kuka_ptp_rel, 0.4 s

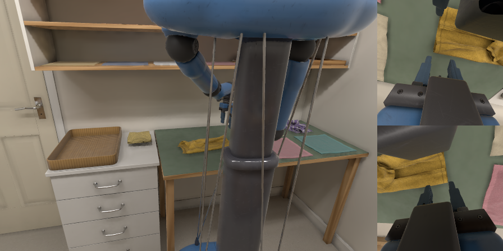R joints -9 4 111 5 -102 -6, 490 -136 138, 22 11 -97, 28 -96 -5, 39. L joints -33 51 36 0 -92 -128, 589 -110 138, -7 4 -100, -33 94 6, 39. Torso joints 747. Base. Camera -725 264 620, 93 -9 -36, -9 -100 2

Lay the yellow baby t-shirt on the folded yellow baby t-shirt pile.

R: PTP_REL {A1 0.09, A2 -0.09, A3 0.25, A4 0.02, A5 -0.16, A6 -0.07}
R: GRIP(39.4)
L: PTP_REL {A1 -0.02, A2 0.08, A3 -0.04, A4 0.01, A5 -0.05, A6 0.01}
SET_torso({t1 -29.8})
